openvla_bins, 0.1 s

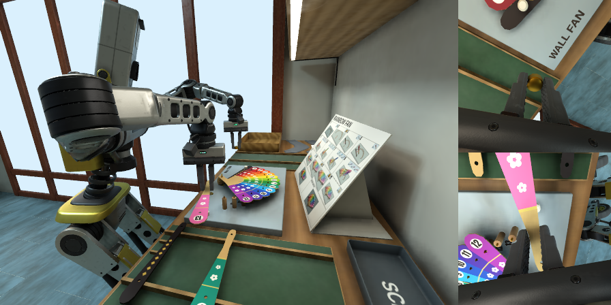R -63 96 608, 5 96 28, -100 4 5, 15. L 34 -31 1010, 4 96 27, -100 4 0, 20. Base. Camera 1186, -4 -96 -27

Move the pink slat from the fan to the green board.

123 133 111 128 136 131 0 128 128 128 128 128 128 1 128 128 128
